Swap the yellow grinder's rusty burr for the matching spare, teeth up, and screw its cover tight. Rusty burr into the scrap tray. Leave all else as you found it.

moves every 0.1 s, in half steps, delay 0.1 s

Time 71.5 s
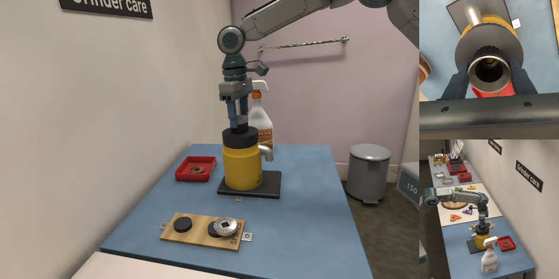C521 R514556425500600500434500425053e597476405

R497504501501610496500
R497504503501612496500
R497504503502612494500
R499504502502612494500e486502482
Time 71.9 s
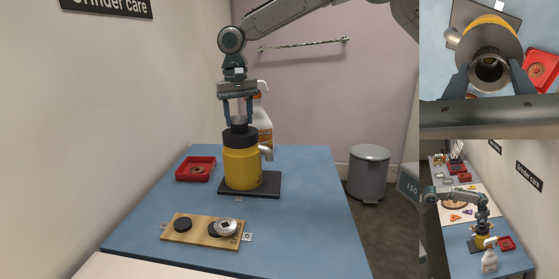C521 R514556425498600499400498499053e596475400

R499504502500612494500
R499506502500612494500
R499506502498612493500
R499506502498612493500
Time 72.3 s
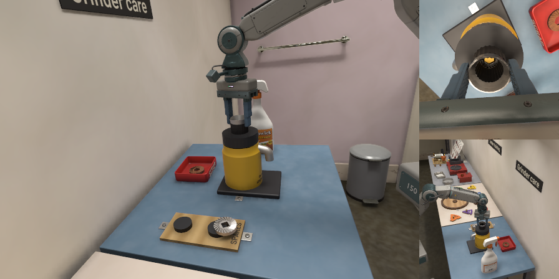C521 R514556425497600501432498574053e595474395

R502506501498608493500
R500506500496588494500e488508493
R500506500497564497500
R500506500497534497500
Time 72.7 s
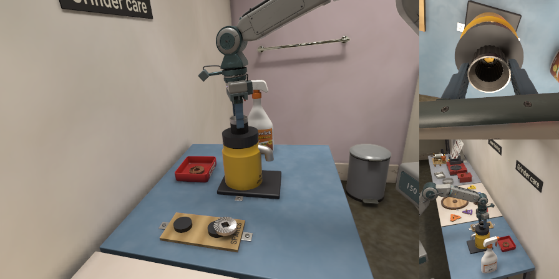C521 R514556426499600502502498600053e592474391

hold
hold
R500504500496472499514
R500504500496440499500
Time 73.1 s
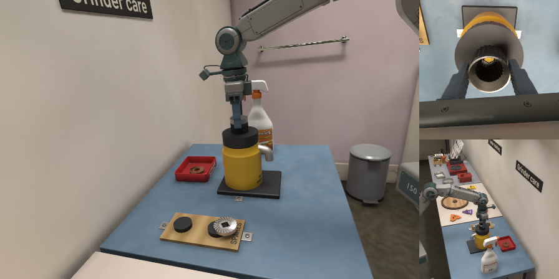C521 R514556426499600501518499598053e592475390

R500502500496410500500
R501500498496390500500
R503500499497382501500
R500500500497380501500e510502530
